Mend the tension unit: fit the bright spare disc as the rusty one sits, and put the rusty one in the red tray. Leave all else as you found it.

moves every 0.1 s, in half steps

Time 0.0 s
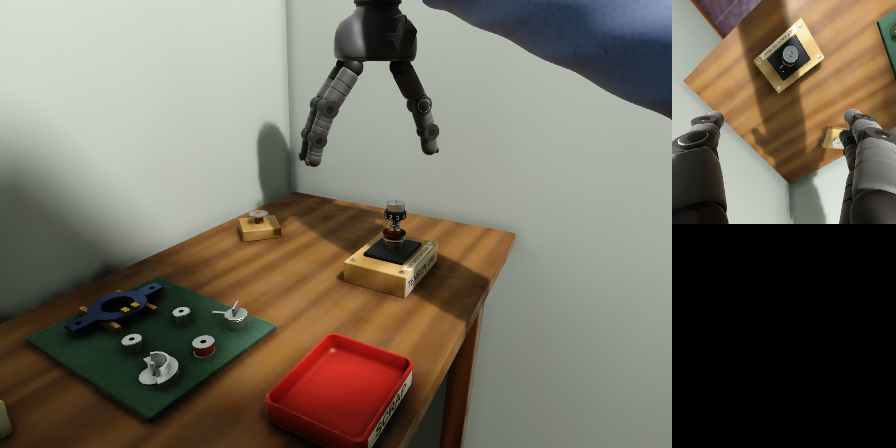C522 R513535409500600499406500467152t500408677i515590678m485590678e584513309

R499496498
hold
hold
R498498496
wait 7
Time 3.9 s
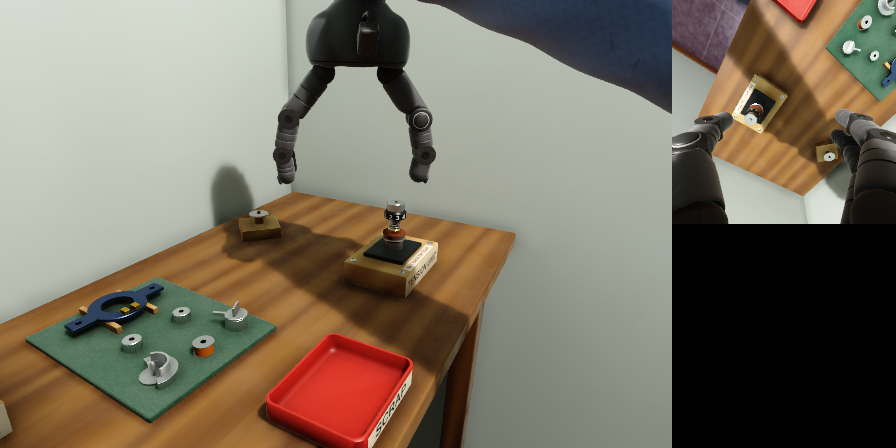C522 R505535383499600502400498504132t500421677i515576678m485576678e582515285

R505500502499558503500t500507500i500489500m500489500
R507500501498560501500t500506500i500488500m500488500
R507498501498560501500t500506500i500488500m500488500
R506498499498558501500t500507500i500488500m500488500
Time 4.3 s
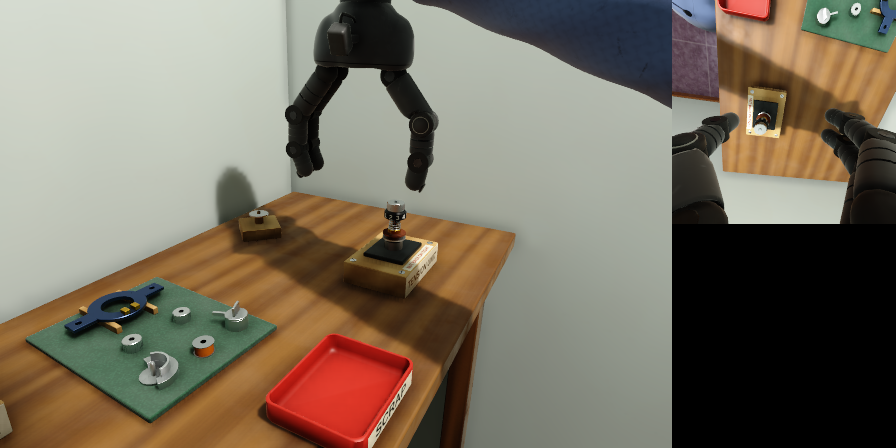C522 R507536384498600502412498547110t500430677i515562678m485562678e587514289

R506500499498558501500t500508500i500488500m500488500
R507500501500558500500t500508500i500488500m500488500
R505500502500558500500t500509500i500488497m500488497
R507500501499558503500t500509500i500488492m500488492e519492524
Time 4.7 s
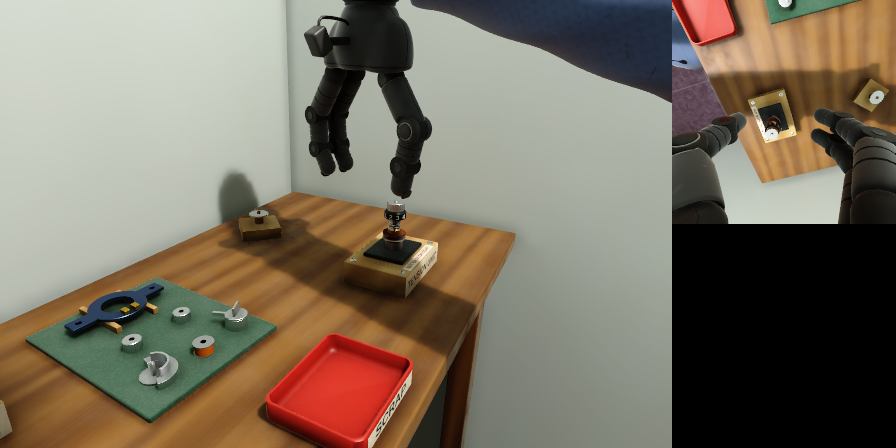C522 R509536384499600502440498580084t500440677i515547676m485547676e591513293

R506500499499560503500t500510500i500487486m500487486
R506500499498558501500t500510500i500488486m500488486
R507500501498558501500t500511495i500489490m500489490
R504498500498558501500t500512489i500492495m500492495e504496509
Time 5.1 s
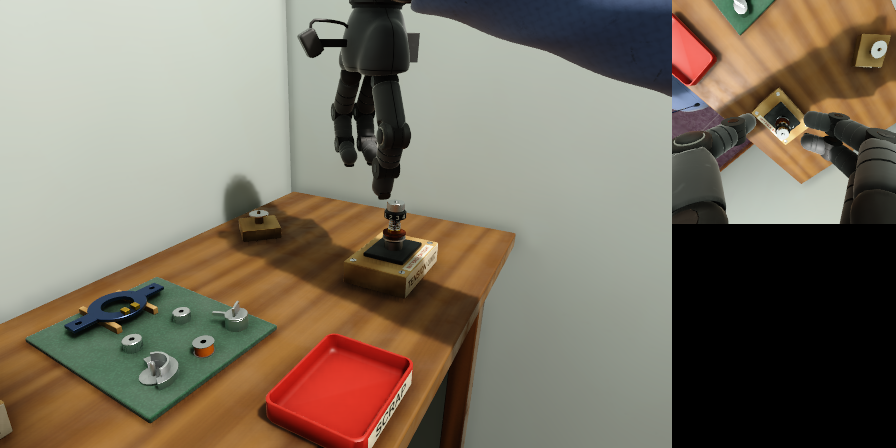C522 R510537385499600501480498598055t500453674i515531661m485531661e595512297

R504498500500560500500t500512485i500498499m500498499e501500502
R506498499500560500500t500512487i500498500m500498500
R507500501499558503500t500509492e500500500
R508500503499558503500t500507497e495502494
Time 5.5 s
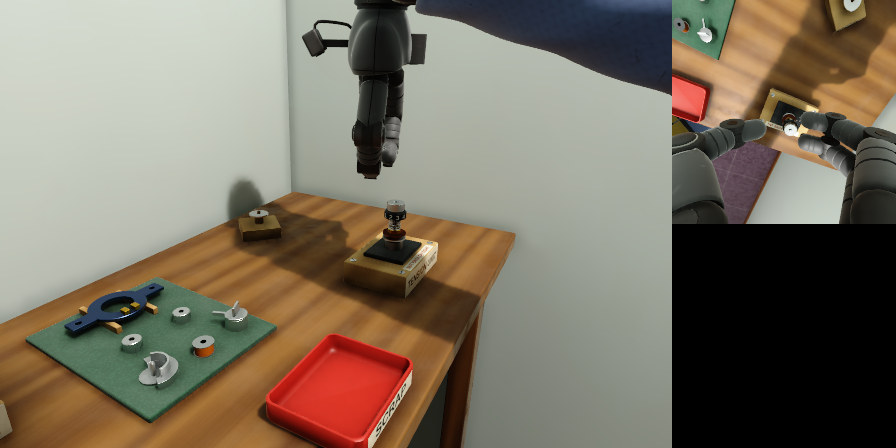C522 R512537385499600501518499598039t500467659i515529660m485528660e596512298

R506500499498558501500t500495504i500498499m500498499e496502495
R506498499500560500500t500494503i500499500m500499500e500498500
R507500501500560500500t500503499e500498500
R507500501500560500500t500509496i500499500m500499500e500500500
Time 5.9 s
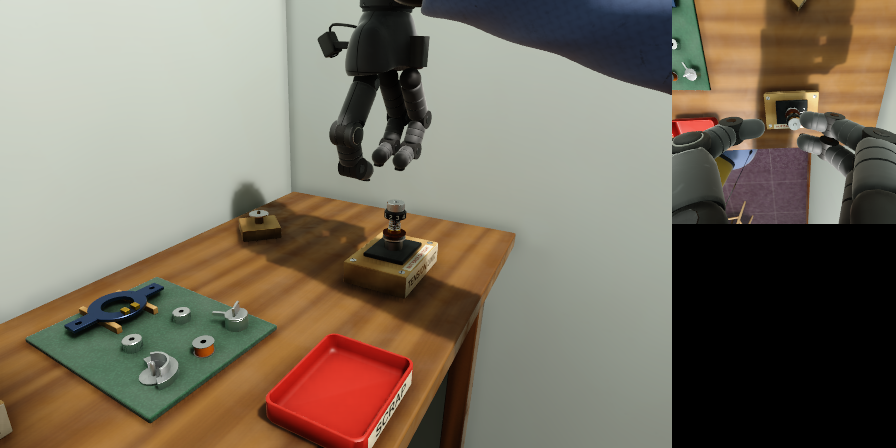C522 R513538386499600501563500578037t500467660i515527660m485527660e597512297

R507500501500558500500t500501497i500501500m500501500e500502500
R506498499501558502500t500501499i500501500m500501500
R506498499499560503500e500500500
R505500502498560501500t500502500e496500497
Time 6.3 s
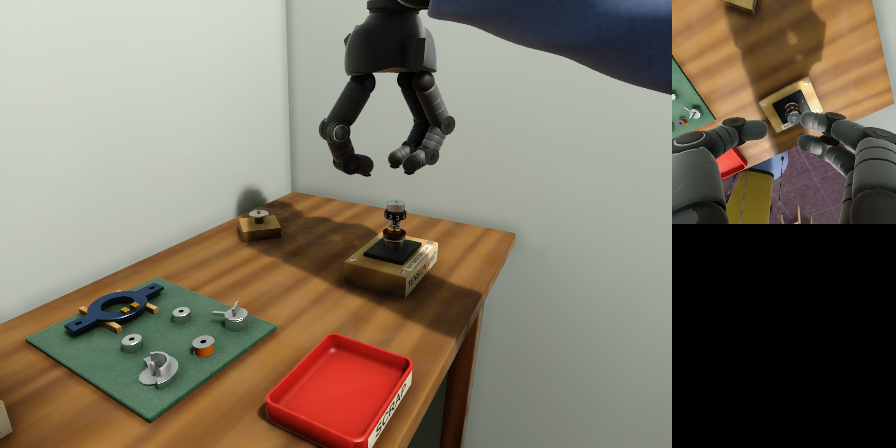C522 R515538387499600501588500548036t500470658i515528660m485528660e598512298

R504500500500558500500e495500498
R504500500500558500500e500500500
R506500499500560500500e500500500
R507500501498560501500e500500500
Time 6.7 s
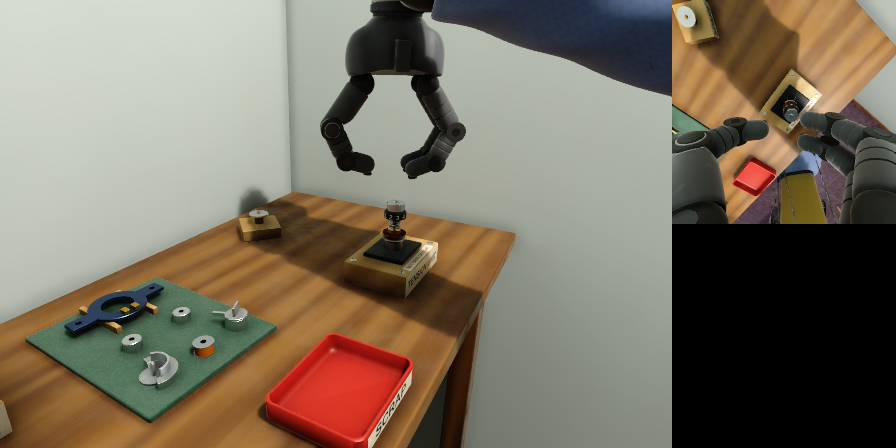C522 R517539387500600501600500501035t500471658i515528660m485528660e599512297

R507500501498560501500e500500500
R506500499500560500500e500500500
R506498499500560500500e500500500
R506498499500558500500e500500500
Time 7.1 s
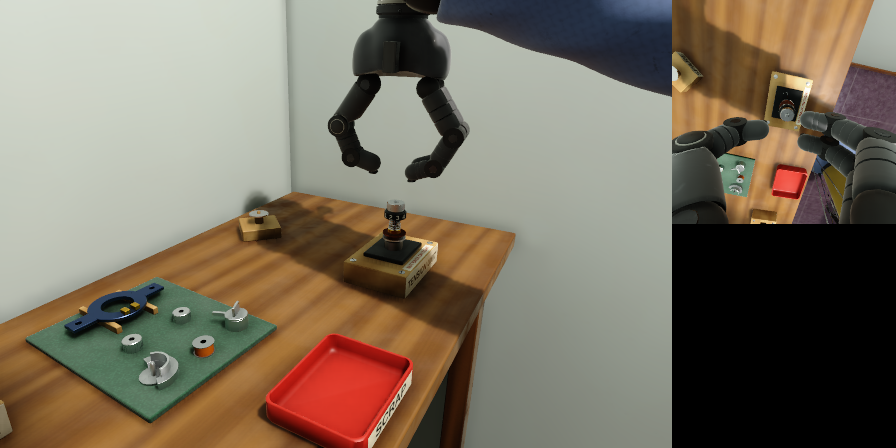C522 R518539388500600500591500458035t500471658i515528660m485528660e599512297

R507500501500558500500e500500500
R504500500500550500500
R504498500500538500500e497498499
R502498499500522500500
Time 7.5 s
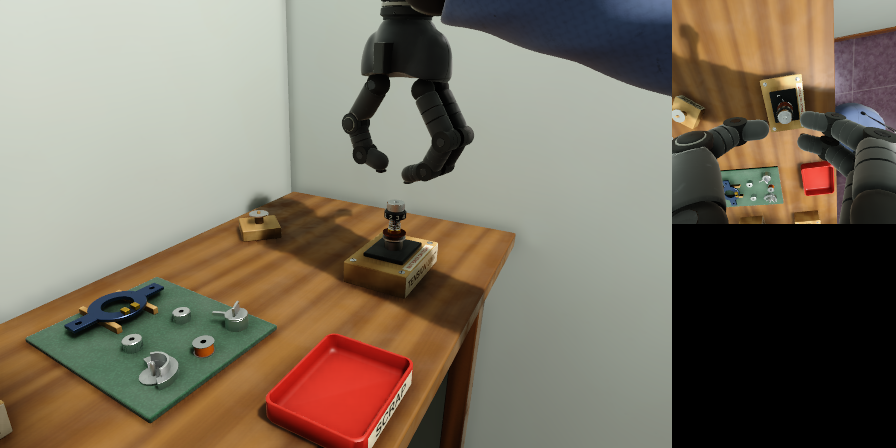C522 R520540388500600500572500430035t500471658i515528660m485528660e600512298

hold
hold
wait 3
R498496496
R497494495
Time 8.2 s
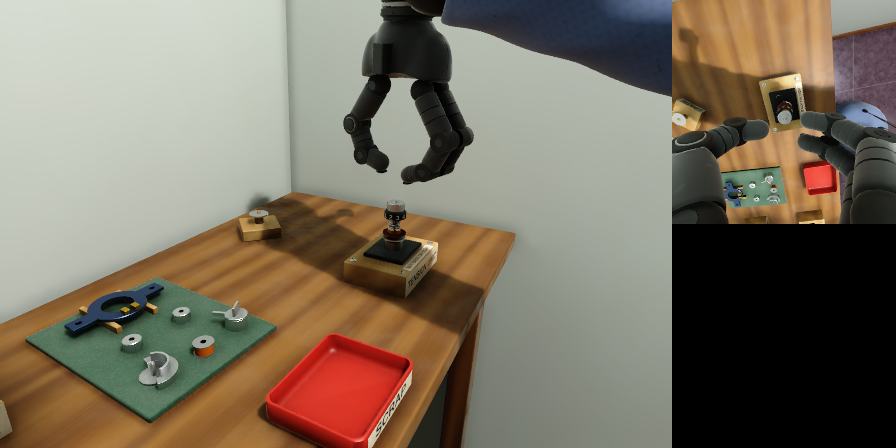C522 R520540388500600500571500430035t500471658i515528660m485528660e600512297

hold
hold
hold
R499506498t500505500i500495500m500495500
R498516496
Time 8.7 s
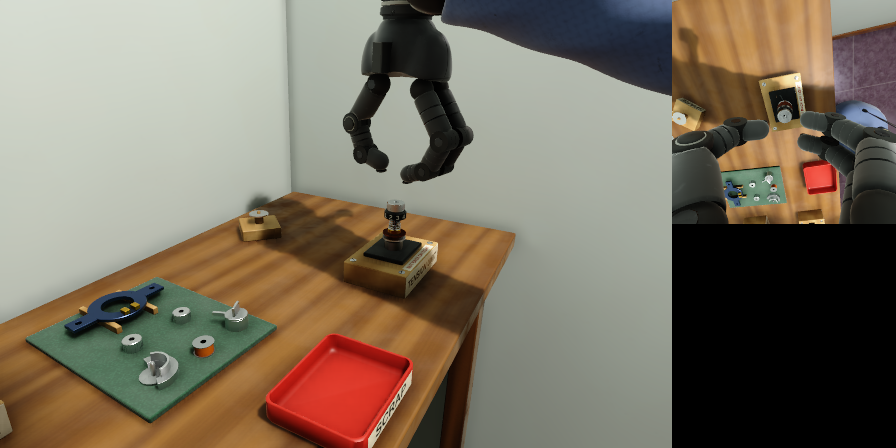C522 R519540388500600500571500430033t500472658i515527660m485527660e600513297

R497528495
R497532495t500499500i500499500m500499500
R498532496t500501499i500498499m500498499
R498526496t500498500i500499500m500499500
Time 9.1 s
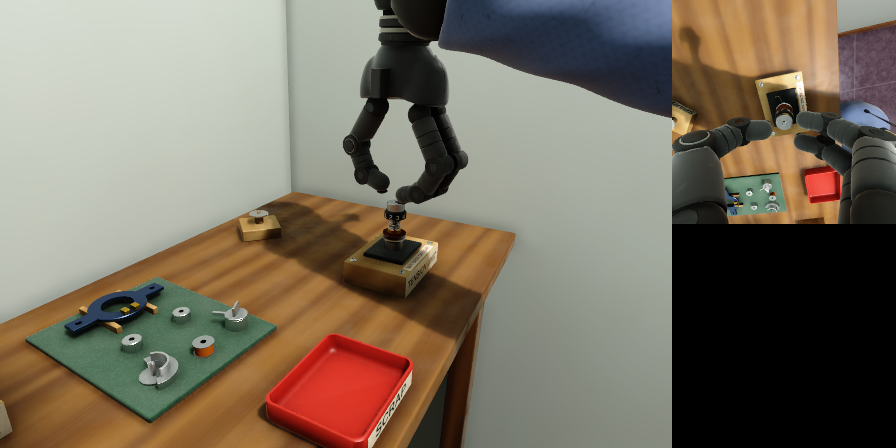C522 R519546388500600500571500430026t500474658i515523660m485523660e599514294

R499520498t500501499i500498499m500498499
R499516498t500500501i500501500m500501500
Rt500502500i500499500m500499500
Rt500503500i500498500m500498500
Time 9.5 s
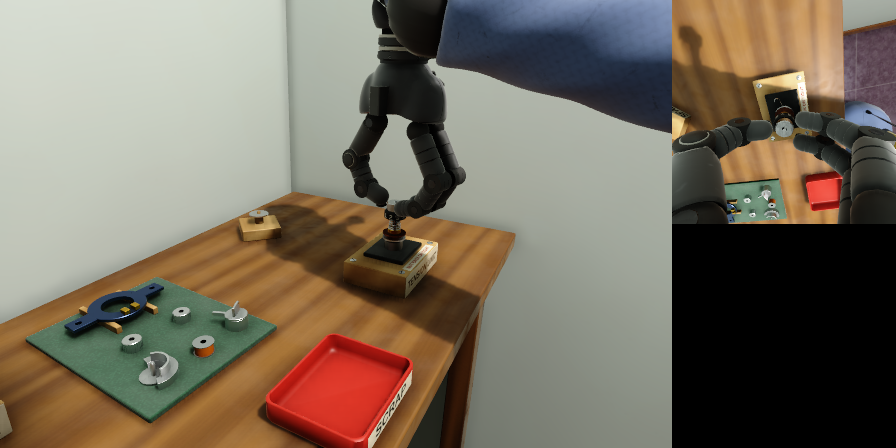C522 R519551387500600500571500430025t500475658i515522660m485522660e598515292

Rt500501500i500500501m500500501
hold
Rt500503500i500496500m500496500
R499498498500496500500t500504501i500495500m500495500
R499498498500494500500i500495500m500495500
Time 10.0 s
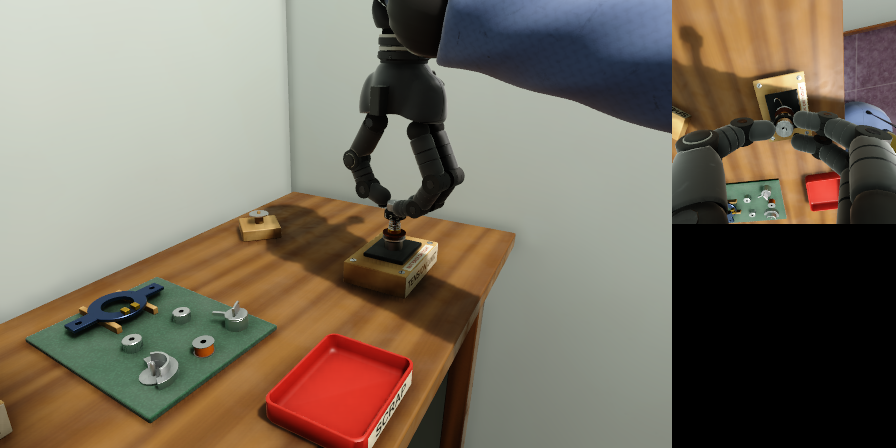C522 R519551388500600500572500430018t500479658i515519660m485519660e598515292

R499498498500494500500t500500501i500495500m500495500
Rt500498500i500495500m500495500
Ri500495500m500495500
Ri500500499m500495500
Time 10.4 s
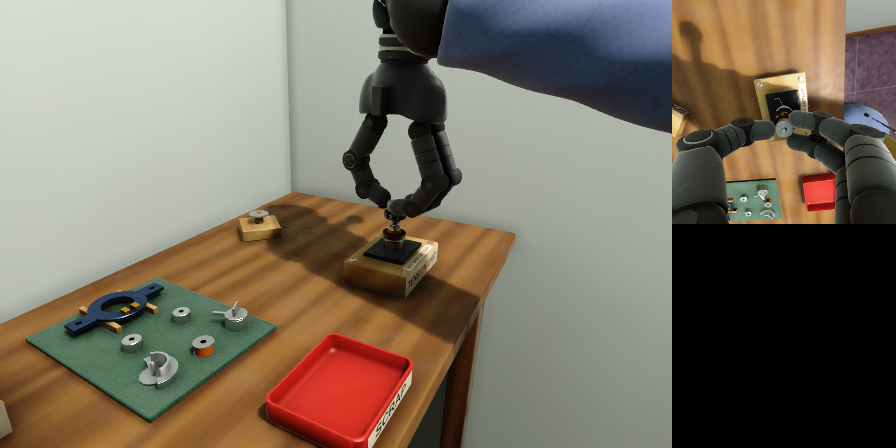C522 R519551388500600500574500432013t500478659i515514660m485514660e598515292

R497498499500498500500t500504498i500498499m500498499
R497498499500490500500t500511495i500493496m500494496
R497498499502450499500t500517491i500487493m500489493
R496496497502406499500t500517491i500486492m500487492
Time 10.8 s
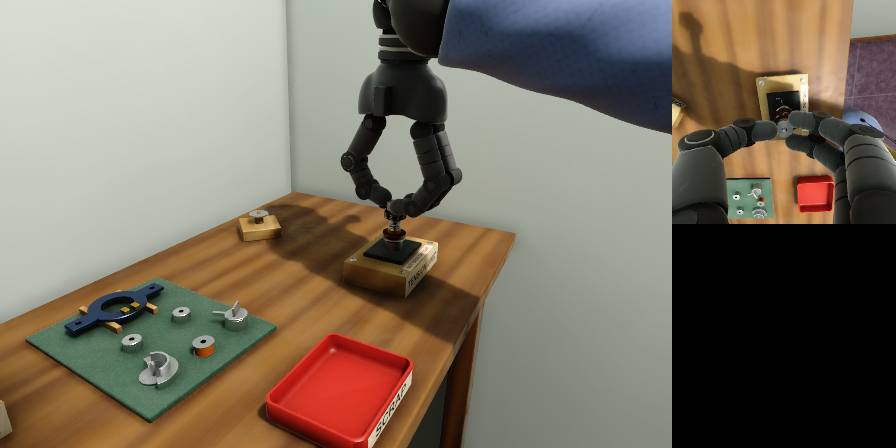C522 R519551388500600500578500438010t500481658i515514660m485513660e597515291

R498496496502384499500i500484492m500485492e467512465
R498496496500380500500t500516491
R498498496500380500500i500484491
R498498496502380499500m500485491
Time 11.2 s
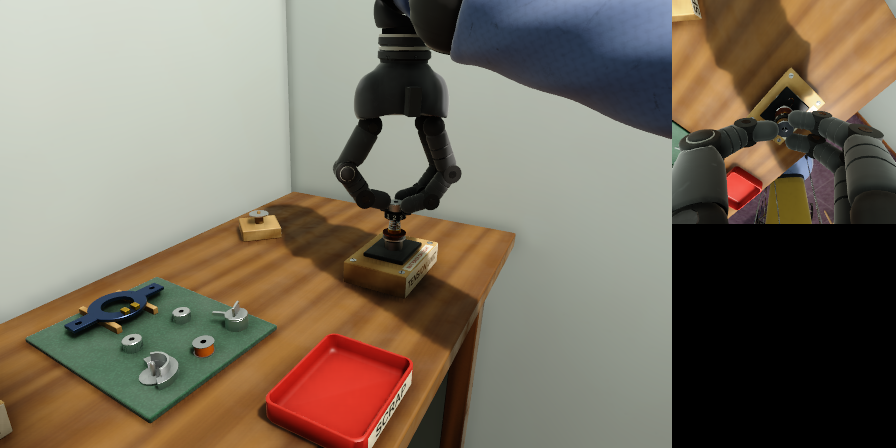C522 R519551387500600500596500527009t500482658i515514660m485513660e591517284

R498498496502380499500
R500498496500380500500
R500498496500380500500
R500498496500384500500e454494483
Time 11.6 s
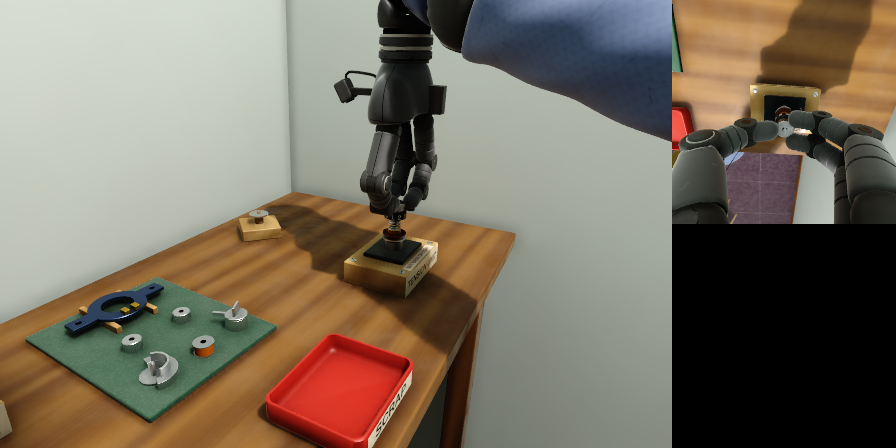C522 R519551387500600500549500587009t500482658i515514660m485513660e584518279

R500498496499396498500
R500498496499408498500e477494498
R500498496500414500500e492496502
R500498496500416500500e497498504
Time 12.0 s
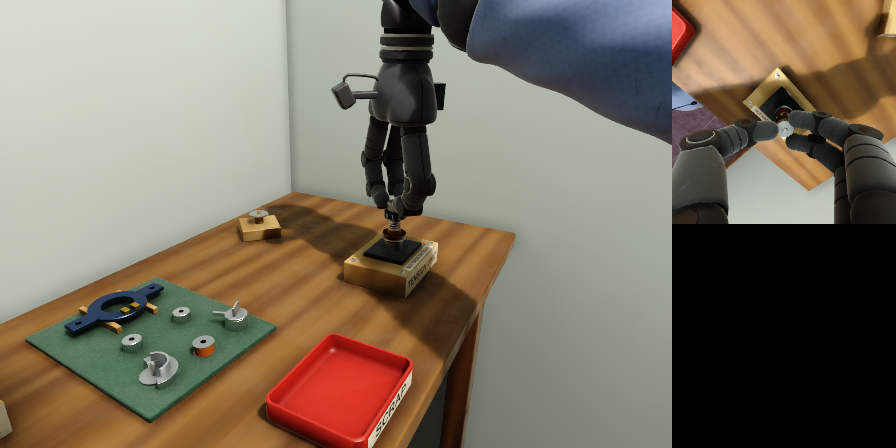C522 R519550387500600500469500595009t500482658i515514660m485513660e579517276

R500498496499416498500e498498505
R500498496499414498500e499498507
R500498496501414497500e501498506
R500498496501414497500e503498505
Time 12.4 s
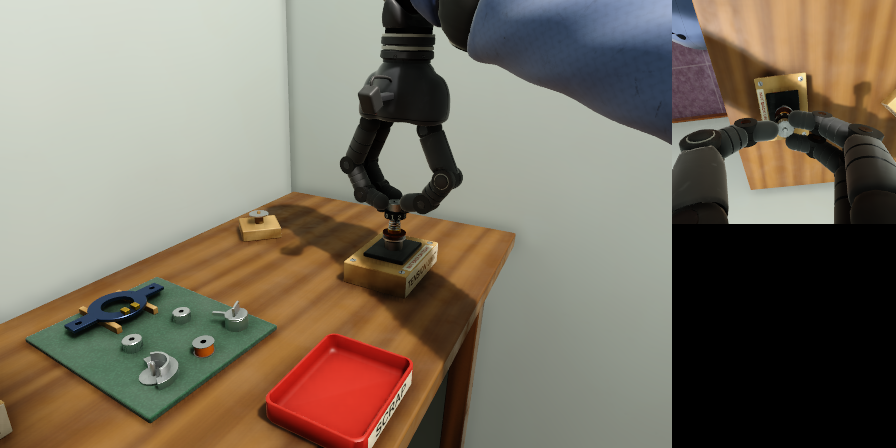C522 R519550388500600500419499558009t500482658i515514660m485513661e579517276

R500498496499416498500e504498507
R501498497499416498500e504498507
R500498496501416497500t500515492i500483490m500484490
R500498496501416497500e498498505
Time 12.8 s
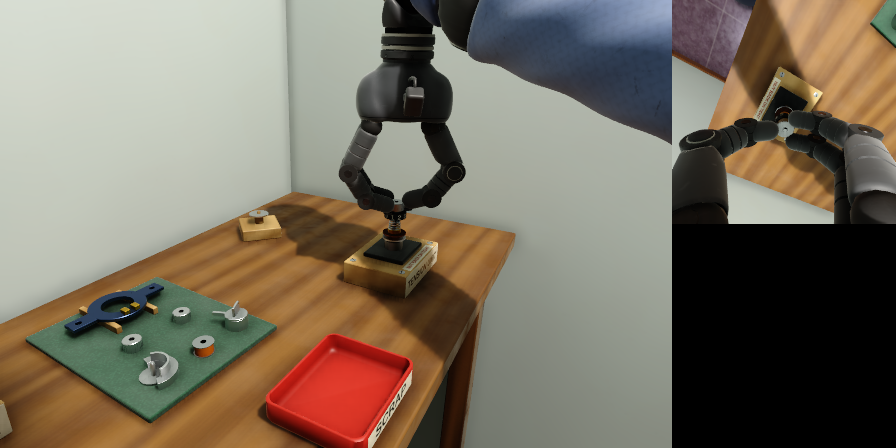C522 R519550388500600500400500499009t500482658i515514660m485513661e578517276

R500498496501416497500e504500507
R501498497501414497500e506500508
R501498497501416497500e504498507
R501498497501416497500e505498506
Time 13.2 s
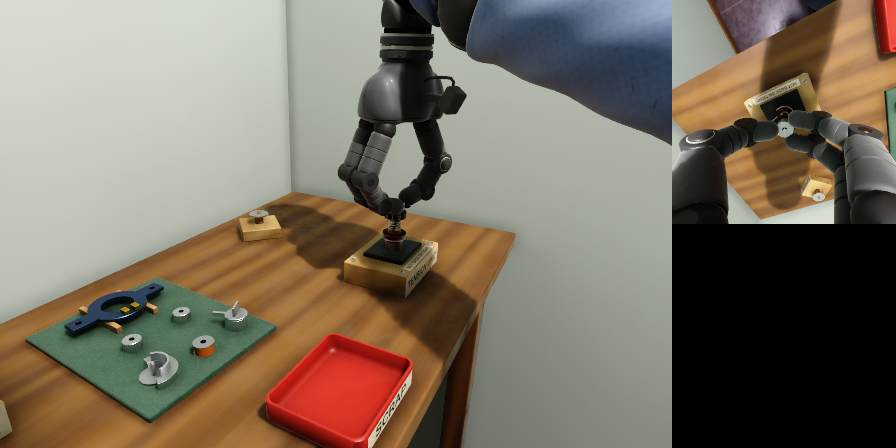C522 R519550388500600500420500440009t500482658i515514660m485513661e578517277

R501498497500416500500e505500506
R499498498500414500500e505500506
R499498498502414499500e505500506
R499498498504416498500
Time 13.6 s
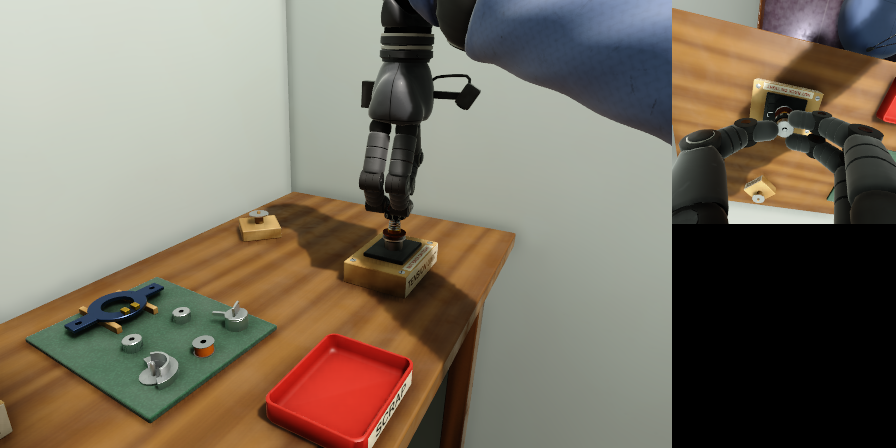C522 R519550388499600499471499404009t500482658i515514660m485513661e579517277

R499498498502416499500e500498504
R499498498501416497500e505498506
R499498498502438499500
R501498497502470499500
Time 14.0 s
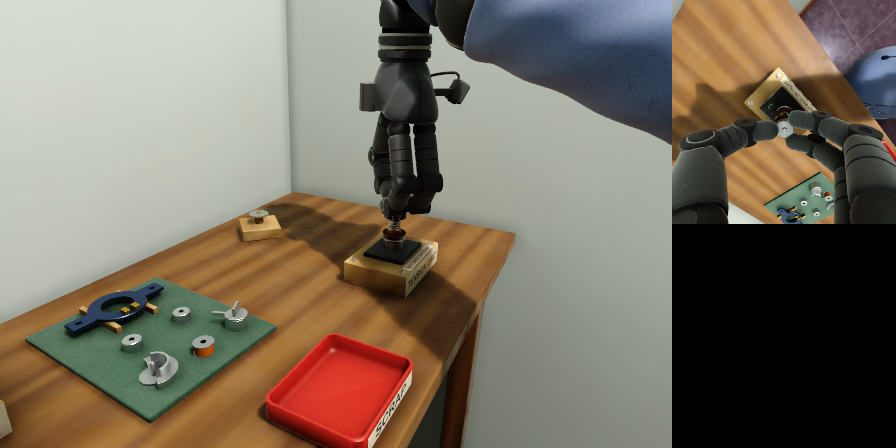C522 R519550388500600500526500404009t500482658i515514660m485513661e578516277

hold
hold
R499498498501504502500t500511495i500488493m500489493
R499498498501508502500t500503499i500496498m500496498
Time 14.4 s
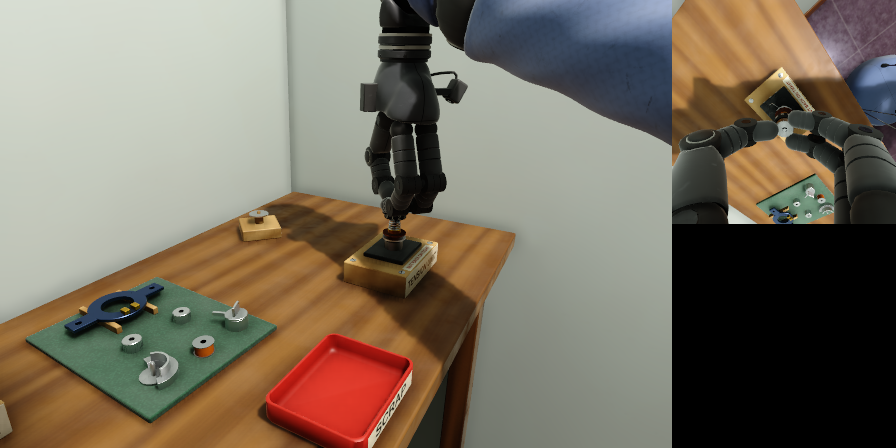C522 R519550388500600500529500404009t500482658i515514660m485513661e577516277

Rt500499500i500501500m500501500
R499498498502512499500t500498500i500502500m500502500
R501498497500552500500t500497500i500504500m500504500
R501498497500594500500t500496500i500506500m500505500
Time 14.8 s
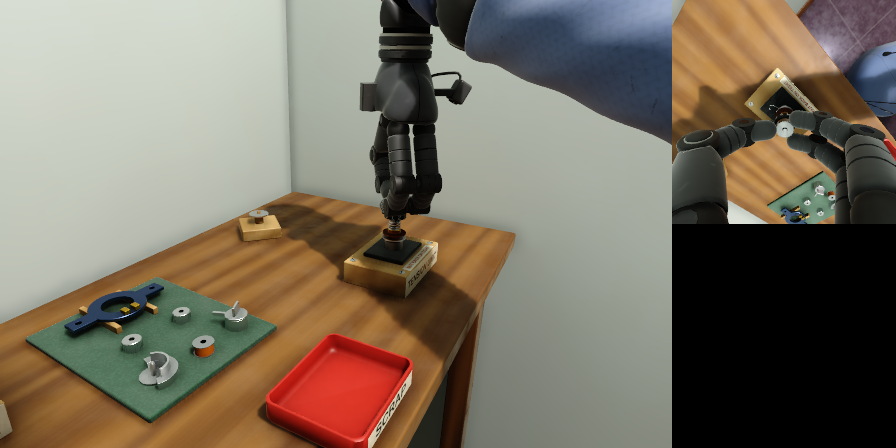C522 R519550388500600500511500401014t500479659i515516660m485515661e579517277

R501498497500616500500t500495500i500507499m500508499e544504521
R501496497501618502500t500497500i500504500m500505500
R501496497501620502500t500501500i500502500m500503500
R498496496501618502500t500502500
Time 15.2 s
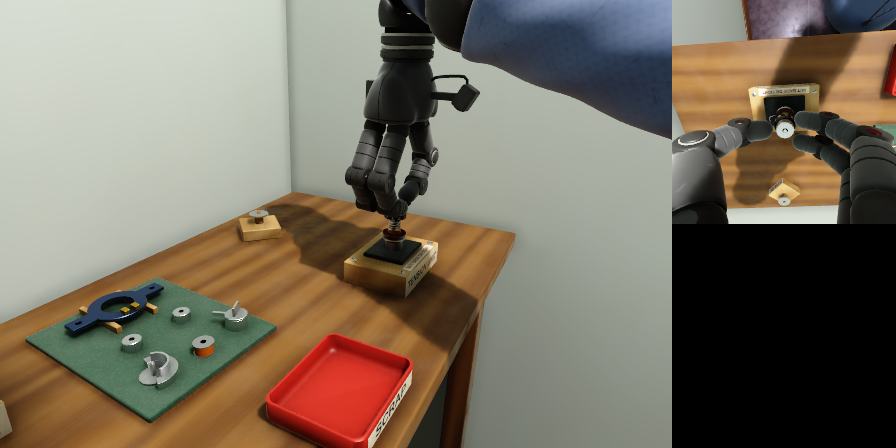C522 R520550388500600500431500427024t500475659i515521660m485522660e588518281

R499498498500618500500
R498498496498620501500e528492535
R498496496499620503500
R498496496501618502500
